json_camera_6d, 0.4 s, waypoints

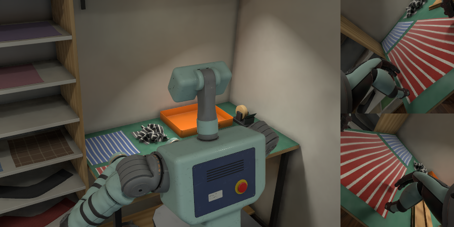R -44 262 1690, -3 89 45, -48 -41 77, 46, tips 13 10 104, 17 68 105, 3 69 105. L -226 304 1595, -3 89 45, 48 41 -78, 46, tips 12 -10 105, 18 -68 105, 3 -68 105. Base. Camera 1013, 2 -90 -44
{"right": {"position": [-0.044, 0.262, 1.690], "rotation": [-0.876, 0.194, -0.441, -0.481, -0.410, 0.775], "gripper": 0.046, "thumb": [0.013, 0.010, 0.104], "index": [0.017, 0.068, 0.105], "middle": [0.003, 0.069, 0.105]}, "left": {"position": [-0.226, 0.304, 1.595], "rotation": [0.876, -0.193, 0.443, 0.482, 0.408, -0.776], "gripper": 0.046, "thumb": [0.012, -0.010, 0.105], "index": [0.018, -0.068, 0.105], "middle": [0.003, -0.068, 0.105]}, "base": [0.000, 0.000, 0.000]}

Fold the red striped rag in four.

{"right": {"position": [-0.044, 0.280, 1.699], "rotation": [-0.875, 0.191, -0.444, -0.482, -0.411, 0.774], "gripper": 0.046, "thumb": [0.013, 0.010, 0.104], "index": [0.017, 0.069, 0.105], "middle": [0.003, 0.069, 0.105]}, "left": {"position": [-0.227, 0.320, 1.604], "rotation": [0.876, -0.195, 0.442, 0.482, 0.410, -0.774], "gripper": 0.046, "thumb": [0.013, -0.010, 0.105], "index": [0.018, -0.068, 0.105], "middle": [0.003, -0.068, 0.105]}, "base": [0.000, 0.000, 0.000]}
